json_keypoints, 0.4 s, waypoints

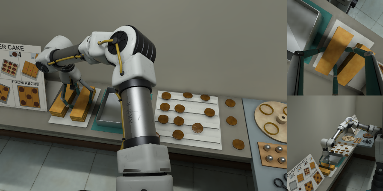R 585 161 846, 0 -1 -100, 5 100 -1, 75, tips 0 -45 200, 37 23 200, -38 23 200. Base. Camera 8 -210 1610, 64 9 -77, 11 -99 -2
{"arm": {"points": [585.2, 162.1, 966.2, 582.4, 113.7, 846.5, 587.5, 208.8, 845.9], "thumb": [0.0, -44.6, 200.0], "index": [37.3, 22.8, 199.8], "middle": [-37.6, 22.6, 200.0]}, "base": [0.0, 0.0, 0.000]}

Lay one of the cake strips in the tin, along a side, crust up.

{"arm": {"points": [585.8, 162.2, 972.9, 583.5, 123.3, 853.2, 587.6, 199.4, 852.6], "thumb": [0.0, -37.5, 198.8], "index": [31.9, 17.5, 198.7], "middle": [-32.3, 17.3, 198.8]}}
